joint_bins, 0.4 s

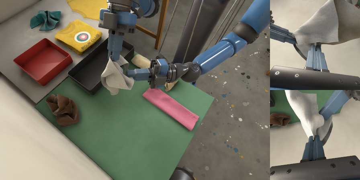R joints -13 15 129 6 -105 11, 550 -80 1134, 58 25 -77, -17 97 18, 3. L joints -17 -7 101 101 -27 -29, 538 -28 1061, 71 -69 14, 35 17 -92, 2. Torso joints 748. Base. Camera 763 158 1503, -38 -28 -88, -60 80 1

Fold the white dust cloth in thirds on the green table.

128 128 128 128 128 128 11 128 128 128 129 128 127 2 128 128 128 128
